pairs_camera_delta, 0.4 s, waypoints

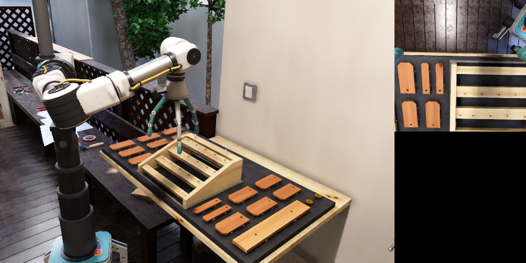R -75 22 1097, -3 92 39, -20 -39 90, 175, tips 0 -96 200, 83 48 200, -83 48 200. Base. Camera 764, 3 -92 -39

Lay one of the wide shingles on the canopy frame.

position x=+0 y=+23 z=+9 rotation rx=+0.1 ry=+0.0 rz=+0.1
